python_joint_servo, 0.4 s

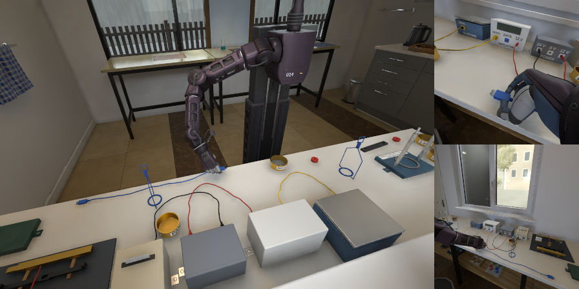R joints -29 71 -6 75 -33 36 124, 327 -441 20, 1 49 -87, 100 -1 0, 6, tips 15 25 90, 15 51 92, 6 37 53, -8 33 49, -18 34 44. Torso joints 731. Base. Camera 946 -598 616, -79 19 -58, 26 97 -4
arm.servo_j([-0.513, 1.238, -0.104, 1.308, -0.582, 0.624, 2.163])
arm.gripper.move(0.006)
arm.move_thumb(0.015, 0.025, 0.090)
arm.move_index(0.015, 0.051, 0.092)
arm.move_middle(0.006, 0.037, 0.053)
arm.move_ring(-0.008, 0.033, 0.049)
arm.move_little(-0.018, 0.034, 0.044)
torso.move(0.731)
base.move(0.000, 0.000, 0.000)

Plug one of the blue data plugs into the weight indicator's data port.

arm.servo_j([-0.986, 1.370, 0.189, 1.782, -0.560, 0.242, 2.293])
arm.gripper.move(0.000)
arm.move_thumb(0.015, 0.032, 0.087)
arm.move_index(0.016, 0.042, 0.088)
arm.move_ring(-0.009, 0.035, 0.047)
arm.move_little(-0.018, 0.034, 0.043)
